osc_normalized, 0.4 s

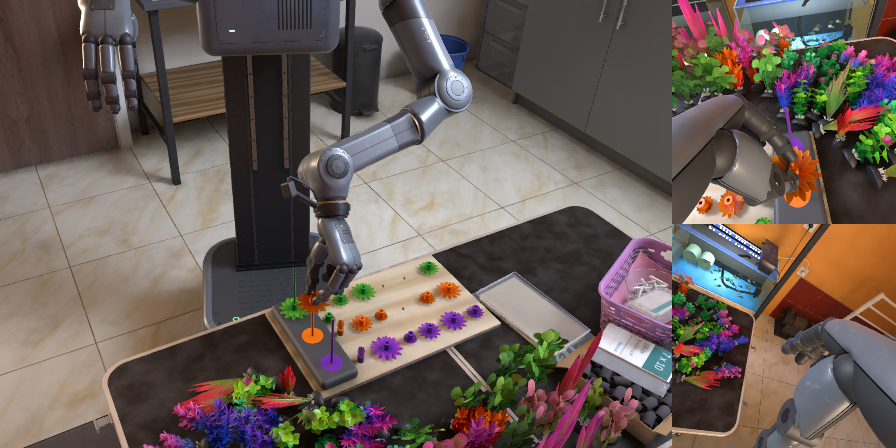R 500 -234 515, 0 0 -100, 100 0 0, 96, tips 17 -13 122, 29 106 123, 6 107 125, -18 107 121. L 569 38 136, 15 -43 -89, -81 -56 14, 0, tips 16 -35 124, 25 -59 125, 6 -44 68, -13 -41 61. Camera 1417 -81 929, -79 14 -60, 15 99 3

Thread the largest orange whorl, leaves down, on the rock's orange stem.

[0.000, 0.000, 0.000, 0.000, 0.000, 0.000, -1.00, 0.000, 0.000, 0.000, 0.000, 0.000, 0.000, 0.000, 0.000, 0.000, 0.000, 0.000, 0.000, -0.005, -0.001, -0.432, 0.000, 0.000, 0.000, 1.00, 0.004, -0.002, 0.001, 0.007, 0.008, -0.003, 0.000, 0.000, 0.000, 0.000, 0.000, 0.000]
